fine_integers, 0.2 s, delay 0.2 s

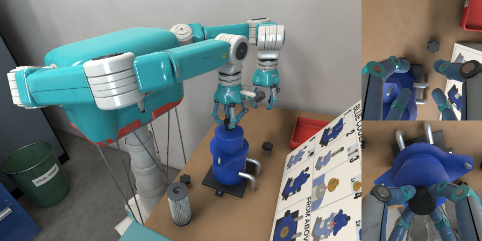R 402 105 229, 0 0 -100, -68 -73 0, 27, tips 0 -19 123, 20 0 122, 0 21 123, -20 0 123. L 416 280 214, 0 0 -100, 42 91 0, 44, tips 0 29 123, 29 0 123, 0 -29 123, -28 0 123. Base. Camera 713 -342 596, -64 54 -54, 69 71 -12
40169,10477,22907,29207,-11531,-4,2662,0,-1921,12266,2038,0,12210,0,2081,12263,-1966,0,12254,41642,28033,21436,-6766,-30624,-28,4403,0,2882,12287,2892,0,12301,0,-2860,12345,-2840,0,12297,0,0,0

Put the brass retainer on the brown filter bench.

40154,10456,24284,29215,-11510,0,1214,0,392,10834,-995,0,10169,0,-1172,10112,1171,0,10110,41635,28025,21439,-6766,-30625,-29,4430,0,2860,12360,2909,0,12371,0,-2851,12355,-2882,0,12361,-5,0,1
